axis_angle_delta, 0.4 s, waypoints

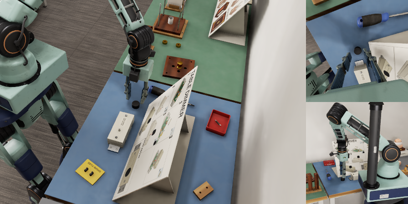R 360 225 908, -3 -1 -100, 99 17 -3, 46. Base. Camera 710 -442 1750, -25 61 -76, 89 46 7

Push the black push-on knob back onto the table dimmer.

position: 0.1 0.0 -3.3; rotation: 0.84 -0.53 -0.10 0.2
base: 0.0 0.0 0.0
